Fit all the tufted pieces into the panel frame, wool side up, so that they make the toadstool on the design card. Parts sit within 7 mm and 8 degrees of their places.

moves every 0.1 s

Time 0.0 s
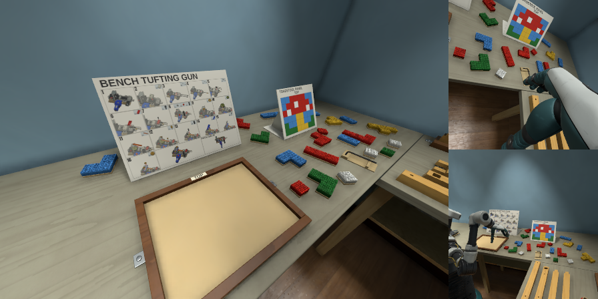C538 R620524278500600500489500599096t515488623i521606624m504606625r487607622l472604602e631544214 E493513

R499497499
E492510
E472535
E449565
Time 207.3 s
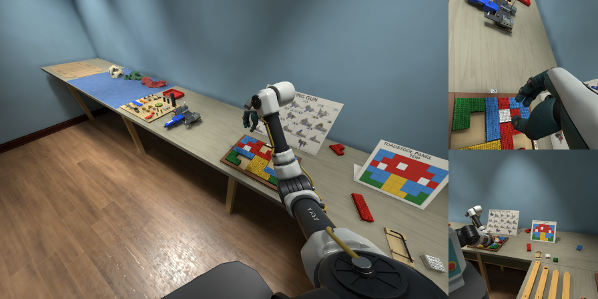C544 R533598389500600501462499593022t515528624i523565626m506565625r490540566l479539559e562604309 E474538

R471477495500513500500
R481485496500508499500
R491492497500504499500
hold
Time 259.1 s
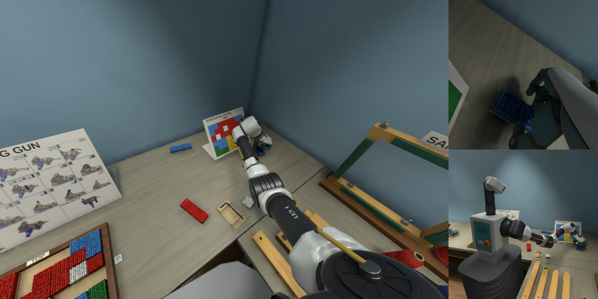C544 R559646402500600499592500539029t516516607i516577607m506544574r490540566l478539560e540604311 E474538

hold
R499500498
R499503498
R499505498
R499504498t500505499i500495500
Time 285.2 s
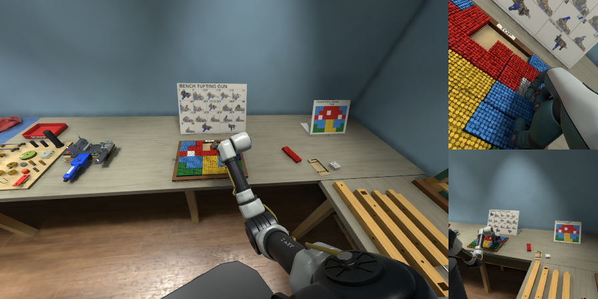C544 R515645384500600501488499599021t516522607i517570608m506545563r490543556l478542551e538626287 E474538

Rt500499500i500501500
Rt500496500i500503500
Rt498494501i499505500
Rt499495500i499508499m500499505r500500503l500499501
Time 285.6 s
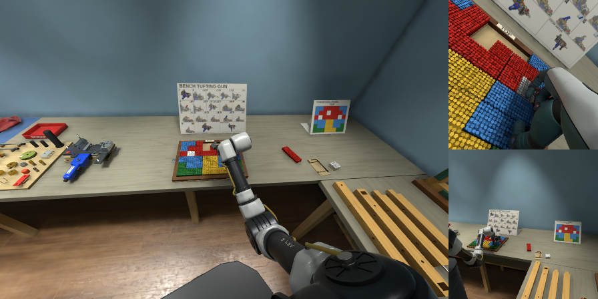C544 R516645384500600501488499599027t515517607i516574608m506545563r490543556l478542551e538626287 E474538

Rt500498500i499508500m500498507r500499504l501498505
Ri500505499m500498507r500498507l500499504
Rt501500500i500500499m500500506r500499504l500499503
Ri500498500r500501503l500500502
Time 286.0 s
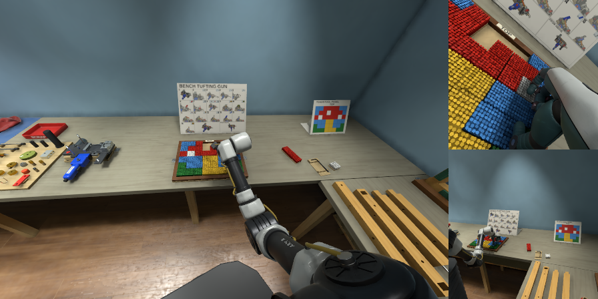C544 R516645384500600500488500599030t515516607i516579607m506543572r490541563l478540556e538626288 E474538

Rm500501503r500500502
Rt501500499r500500502l500500502
hold
Rr500499501l500500502
Rr500499501
R499499499t499499500r500499501
Rl501499501
hold
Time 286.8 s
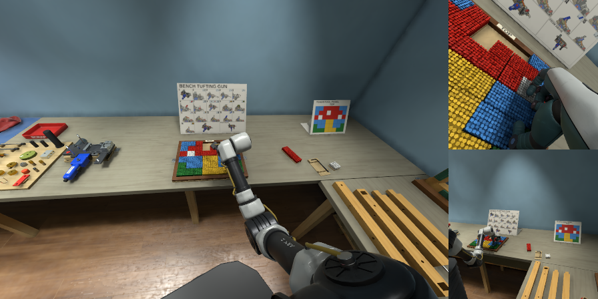C544 R515645384500600501488499599029t516517607i516578607m506544574r490540566l479539560e538626288 E474538

hold
R500491499
R501482499i500499500
R505471502501497500500
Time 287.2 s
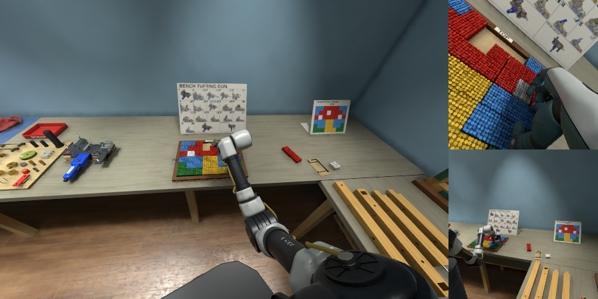C544 R516641384500600500488500599029t516516607i516577608m506544574r490540566l479539560e538626288 E474538

R511465504500495500500i500499500
R521466508500491500500i500501500
R529472511500487500500i500501500
R535479513500485500500
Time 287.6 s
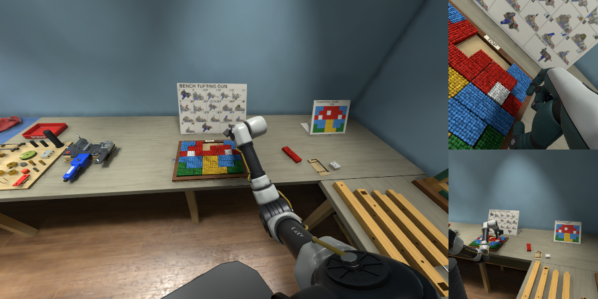C544 R526629388500600501473500596029t516516607i516578608m506544574r490540566l479539560e549620296 E474538

R534485513500485500500
R525491510500489500500
R517494507500492500500
R507496502
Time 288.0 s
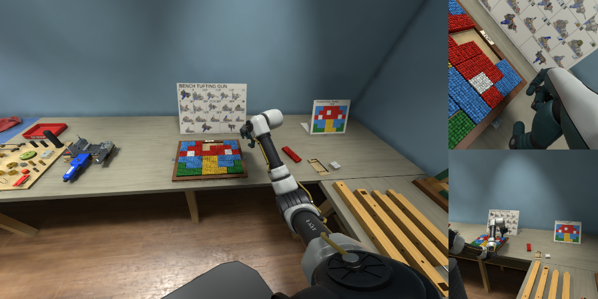C544 R536626392500600500458500591029t516516607i516578608m506544574r490540566l479539560e562613301 E474538

R502497500
hold
hold
B500498497
B499491489
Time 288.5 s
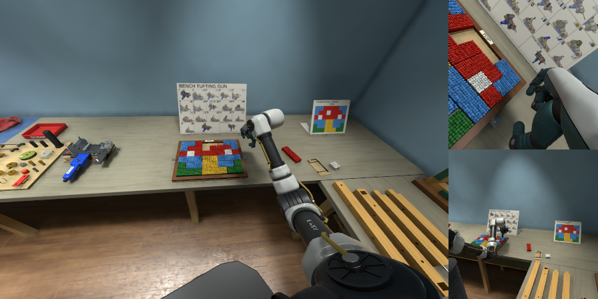C544 R536626392500600500458500591029t516516607i516578608m506544574r490540566l479539560e564612301 E474538

B497481477
B494472465
B492464456
B492460450
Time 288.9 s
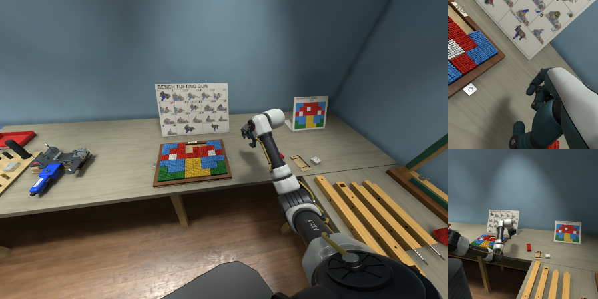C544 R537626392500600500458500591029t516516607i516578608m506544574r490540566l479539560e565612301 E474538

B491457446
B491457446
B491459449
B493465455
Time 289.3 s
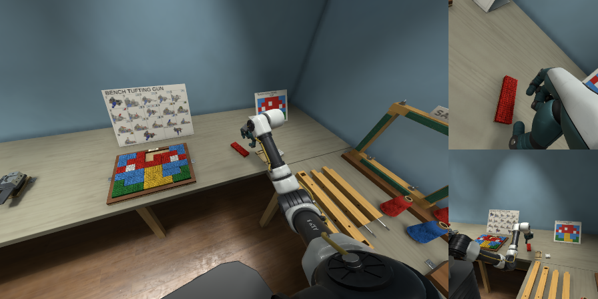C544 R536626392500600500458500591029t516516607i516578608m506544574r490540566l479539560e563612301 E474538

B494472464
R497497498501500500500 B496479474
B498489486
hold
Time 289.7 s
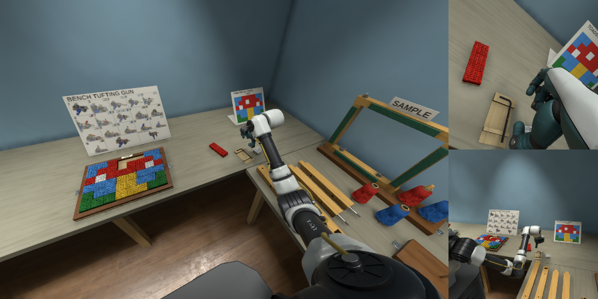C544 R535626392499600501458499591029t516516607i516578608m506544574r490540566l479539560e562613301 E474538

hold
hold
hold
hold
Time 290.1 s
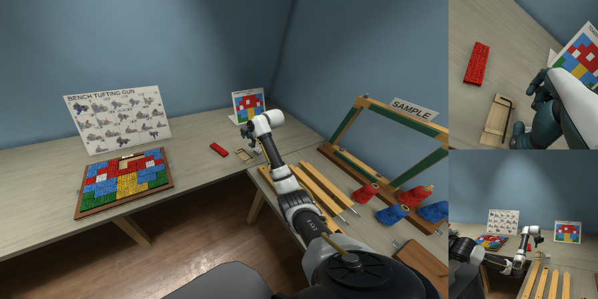C544 R536625392500600501458499591029t516516607i516578608m506544574r490540566l479539560e564612301 E474538

R501499499
hold
hold
hold
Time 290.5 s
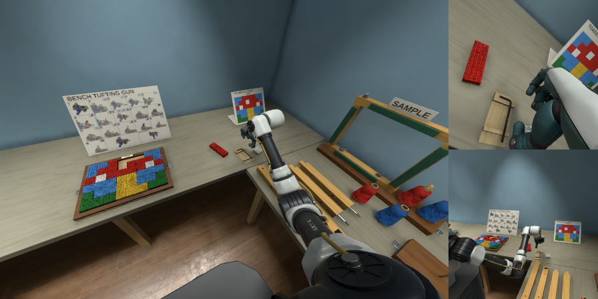C544 R536626392500600501458499591029t516516607i516578608m506544574r490540566l479539560e563613301 E474538

hold
R505501501500498500500
R512505503500495500500
R521510507500492500500
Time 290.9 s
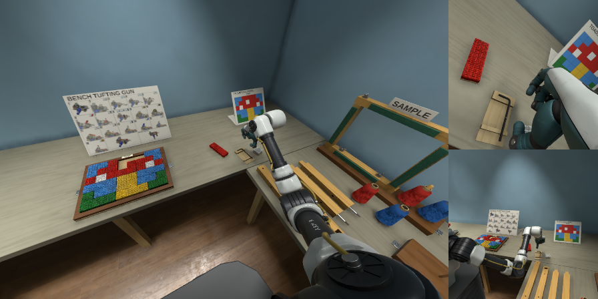C544 R538627393500600501455499589029t516516607i516578608m506544574r490540566l479539560e566612301 E474538

R528514510499489500500
R532518511500487500500
R532520511500486500500
R528523510500488500500
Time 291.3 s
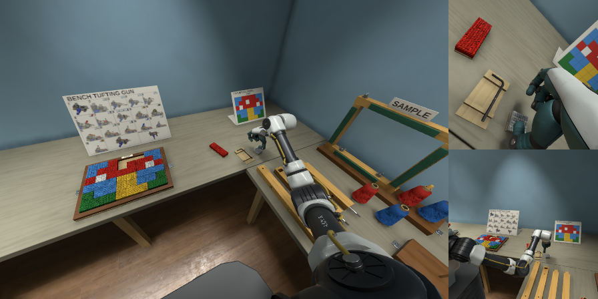C544 R551635398500600500440500580029t516516607i516578608m506544574r490540566l479539560e573606303 E474538

R521524508501491500500
R512521503501495500500
R505514500
R501506499
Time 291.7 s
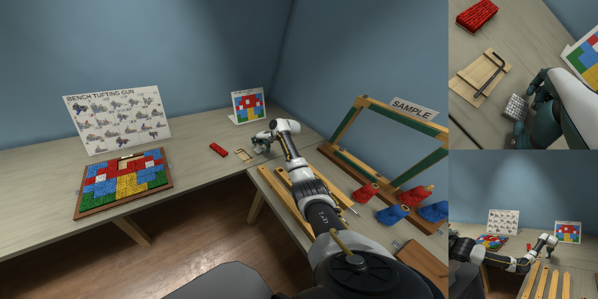C544 R557645401499600500433500574029t516516607i516578608m506544574r490540566l479539560e572603305 E474538

R500501499500500499500
hold
hold
R498498499
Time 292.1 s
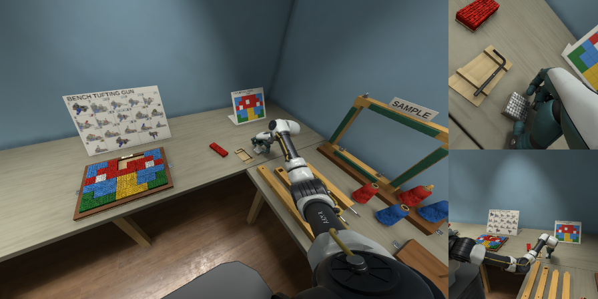C544 R558646401500600500433500574029t516516607i516578608m506544574r490540566l479539560e572603305 E474538

R497498500500499500500
R496500500
R497502500
R499504499
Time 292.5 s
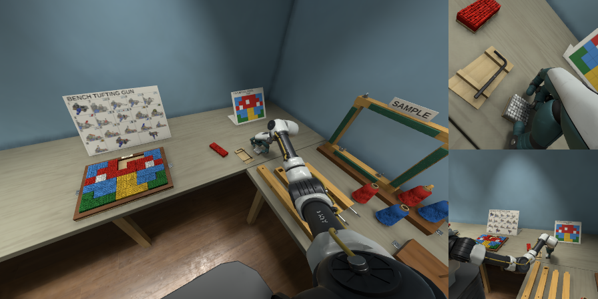C544 R556647402500600500432500573029t516516607i516578608m506544574r490540566l479539560e570603306 E474538

R500505499t501505500i501495500
R500504498
Ri501495500
Rt500503500i500495500
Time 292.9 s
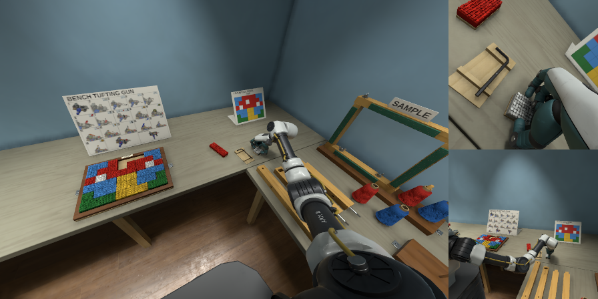C544 R556649402500600500432500573023t516521607i517573608m506544574r490540566l479539560e569604306 E474538

R499498499i500495500
Rt500499500i499500500
Rt500500499i500498499m500500499l500500499
R500498498t500502499i500497499m500500497r500501498l500500498
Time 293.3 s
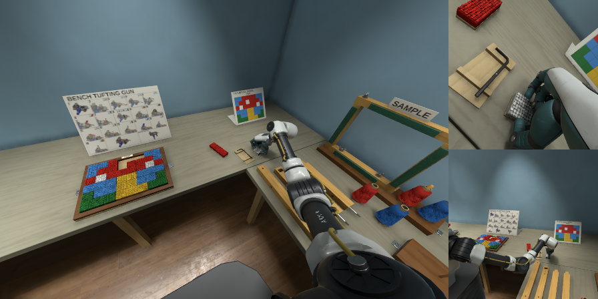C544 R556649402500600500432500573022t516521607i517571607m506544574r490540566l479539559e569604306 E474538

R500495498r500500497l501500497
R500488498t501504499i501495499m500500497r500500497
R500480499t500504499m500500497r500500497l500500497
R500471499t500505498i501494498m500500497r500500497
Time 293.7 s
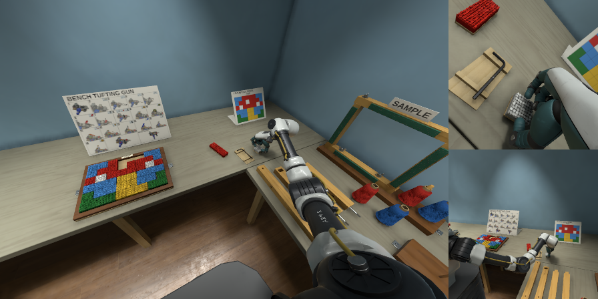C544 R557644402500600500432500573021t517521607i517570608m506544570r490540562l479539556e570603306 E474538

R499463498t500506498i501493498m500500497r500500497l500500498
R499458498m500500497r500500497l501501498
R500458498
R500466499t500507498i501492497m500500497r500501498l500501498
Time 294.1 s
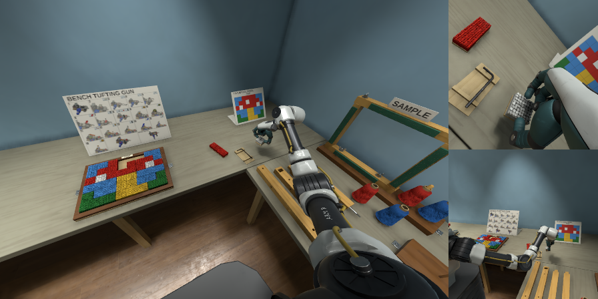C544 R557627402500600500432500574021t517522607i517570608m506544566r490540559l479540553e573599308 E474538

R499476499
R499488498
Rm500501498r499501498l500501499
R500498498
hold
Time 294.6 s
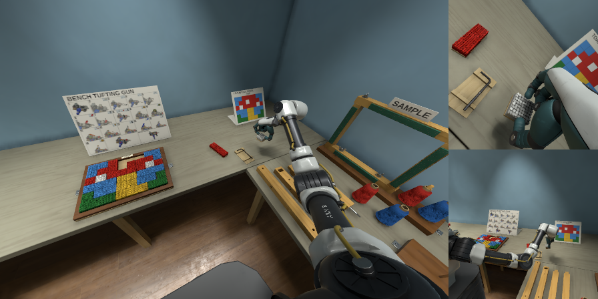C544 R556623402500600500432500573021t517522607i517570608m506545563r490542557l478541552e573597309 E474538

Rr500502499l500501499 B500501501
B502507508
B506519520
B509533534
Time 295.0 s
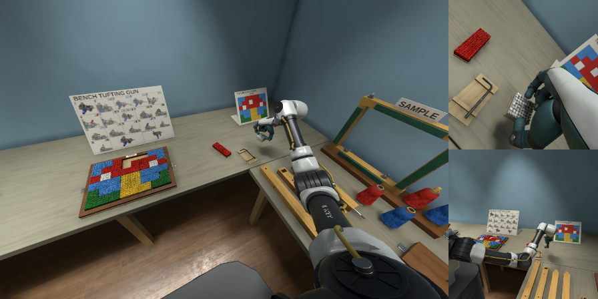C544 R555624402499600500432500574021t517522607i517570608m506545563r490543556l478542551e570597309 E474538

B511545545
B513553553
B515557558
B514557559
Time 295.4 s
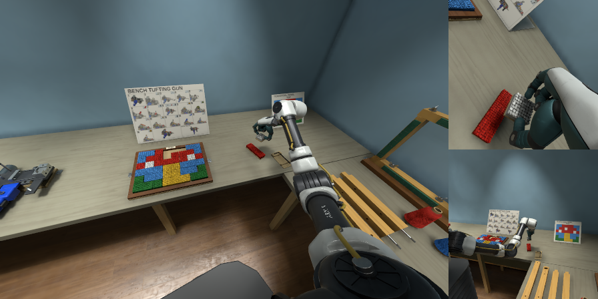C544 R556623401500600500432500573021t517522607i517570608m506545563r490543556l478542551e573597309 E474538

B513554555
B511547548
B509535537
B506522524
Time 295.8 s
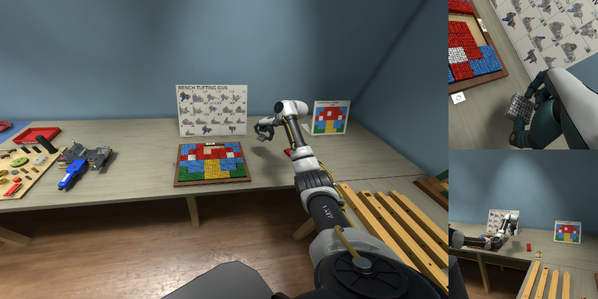C544 R558623401501600500432501573021t517522607i517570608m506545563r490543556l478542551e576597309 E474538

B503509510
hold
hold
hold
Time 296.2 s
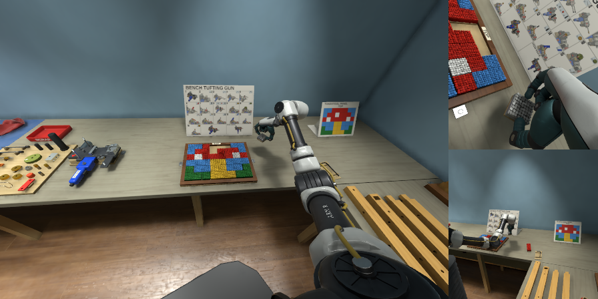C544 R557624402500600500432500574021t517522607i517570608m506545563r490543556l478542551e573597309 E474538

R495497498501500500500
hold
hold
hold
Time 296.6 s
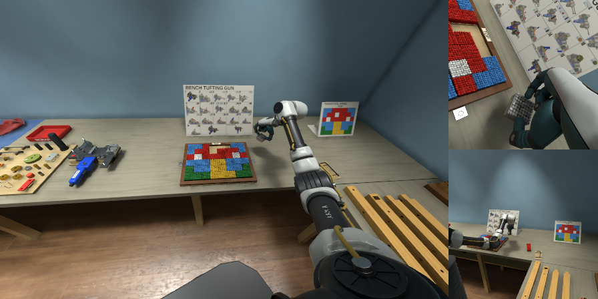C544 R556623402500600500432500574021t517522607i517570608m506545563r490543556l478542551e574597309 E474538

hold
R491499497500502500500
R481501496500505500500
R468504495500509500500
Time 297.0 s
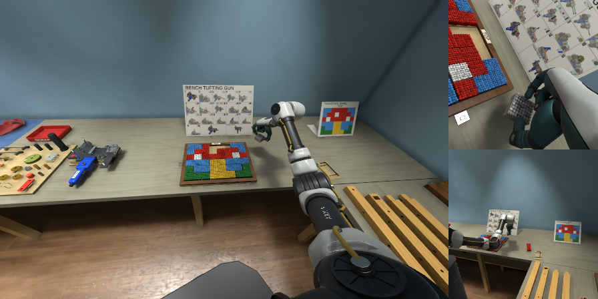C544 R553624401500600500435500576021t517522607i517570608m506545563r490543556l478542551e572599308 E474538

R457506494500513500500
R450507493500515500500
R447507492500515500500
R446507493500515500500
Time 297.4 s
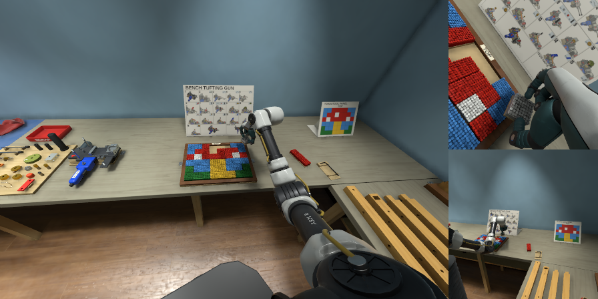C544 R533628399499600500452500588021t517522607i517570608m506545563r490543556l478542551e557610305 E474538

R447507493500516500500
R447507493500516499500
R447507493500515499500
R449507493501515500500
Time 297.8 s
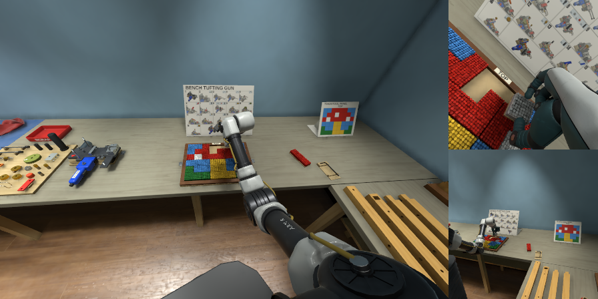C544 R510632396499600500473500596021t517522607i517570608m506545563r490543556l478542551e533614302 E474538

R455506494501514500500
R465505494500510499500
R477502496500506499500
R489500498500504500500t499506498
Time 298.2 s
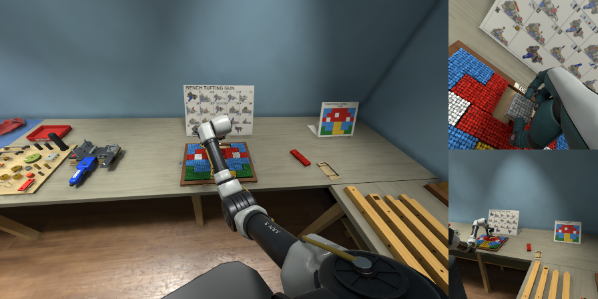C544 R495634394500600500489500599021t517522607i517570608m506545563r490543556l478542551e519614298 E474538

hold
R500498499
hold
R500499499
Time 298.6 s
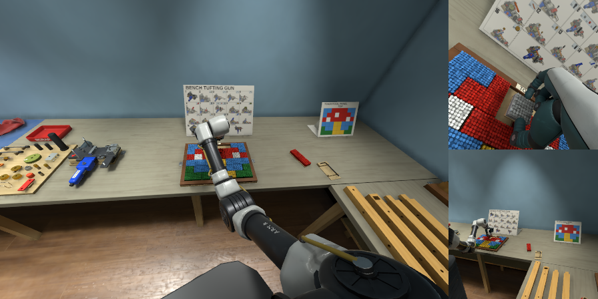C544 R494634394500600500490500600021t516522607i517570608m506545563r490543556l478542551e517613298 E474538

R500503499500500504500
R500508500500500507500
R501510501499500509500
R500510501499500509500
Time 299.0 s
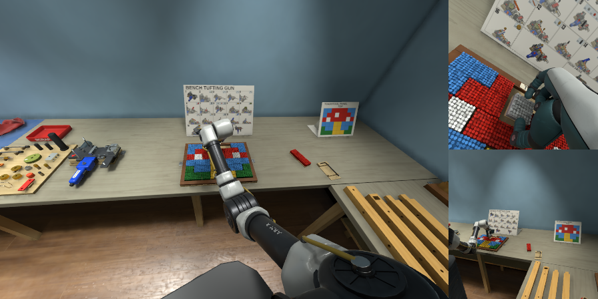C544 R494638395489599499490500600021t516522607i517570608m506545563r490543556l478542551e521615298 E474538

R500509500500500506500
R500508499
R500503499
R501500499500500499500
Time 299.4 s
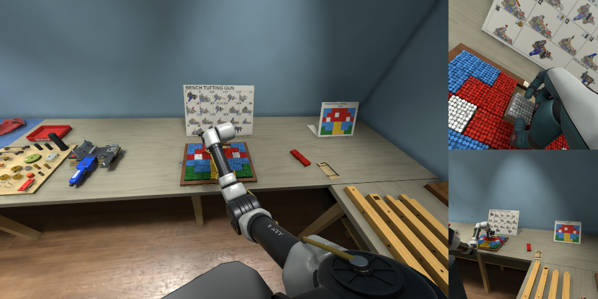C544 R494642395486599499490500600021t516522607i517570608m506545563r490543556l478542551e523616297 E474538

R501498499500500496500
R499499499501500493500
R497500498501500491500
R497501498501501491500
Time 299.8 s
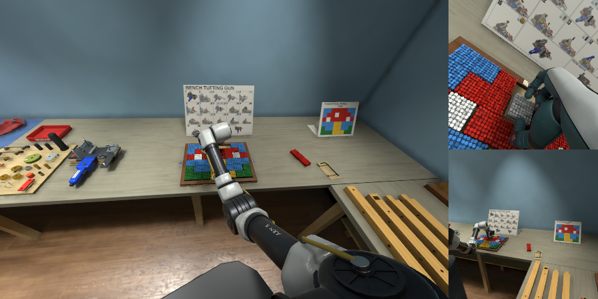C544 R494642395496600500491500600021t516522607i517570608m506545563r490543556l478542551e520615297 E474538

R497503499501500494500
R499506499
R500504497
R500502496
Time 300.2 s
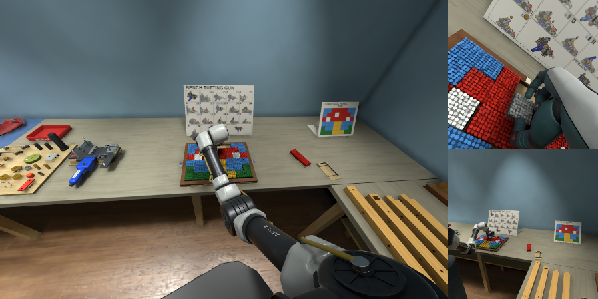C544 R494645395500600500490500600021t516522607i517570608m506545563r490543556l478542551e518615296 E474538

R499501497
R499500498t500505499i501494498
Rt500502499i500498499
R500499499t500499500i500501500
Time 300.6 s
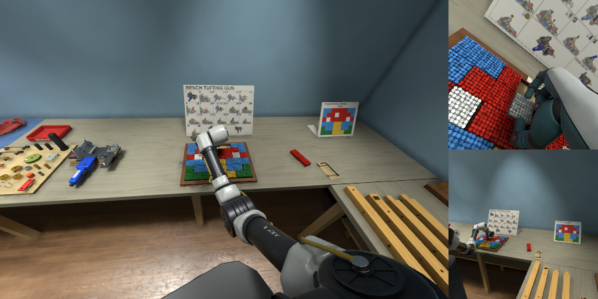C544 R494645394500600500490500600021t516522607i517571608m506545563r490543556l478542551e518616295 E474538

Rt500496500i500503500
Rt498494501i499505500
Rt497493501i499506500m500499505r500498504l500498504
Rm500499506l500499503
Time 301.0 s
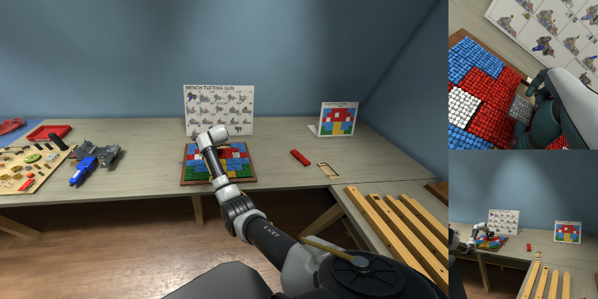C544 R494645395499600500490500600029t514516607i516576608m506544565r490542558l478541553e519616296 E474538

Rt499496500m500500506r500498507l501498505
Rt501497500m500500506r500500504l500500503
R500500498t503498499m500500505r500500504l500500503
Rr500500502l500500502
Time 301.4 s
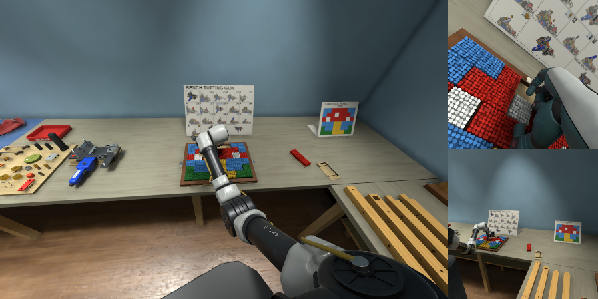C544 R494645395500600500490500600031t514514607i516577608m506544573r490541564l478540557e518616296 E474538

Rt503499499m500500502r500500502
Rr500500502l501500501
R499498498t502499499l501500501
R499491498r500499501
R502482498500501500500t501500499l500499501
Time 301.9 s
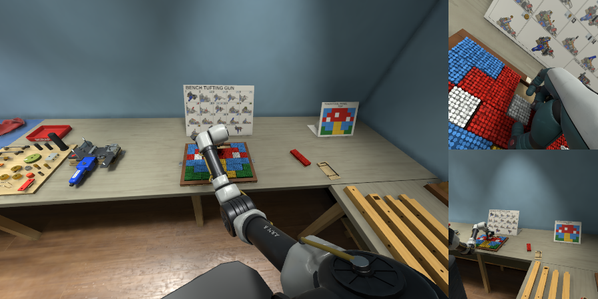C544 R494643394500600500491500600031t517515607i516577608m506544574r490540566l479540559e518616296 E474538

R511472499501504500500t500501499
R523469498500507500500t499501499
R536477498500510500500t499501500
R546487498500513500500
